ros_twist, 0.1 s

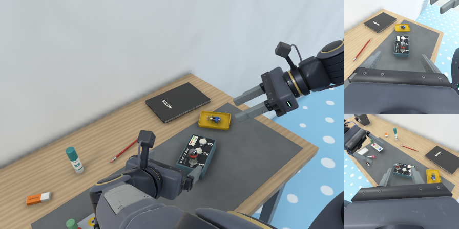R 418 -111 215, 67 48 -56, 58 -81 0, 50. L 473 81 153, 23 -80 -55, -96 -27 -1, 110. Camera 202 344 631, 53 -54 -66, -75 -66 -7

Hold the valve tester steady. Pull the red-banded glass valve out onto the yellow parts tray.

right_twist: {linear: {x: 0.023, y: 0.059, z: -0.044}, angular: {x: -0.13, y: 0.03, z: 0.10}}
right_gripper: {position: 0.050}
left_twist: {linear: {x: 0.004, y: -0.039, z: -0.039}, angular: {x: 0.00, y: 0.00, z: 0.00}}
left_gripper: {position: 0.110}
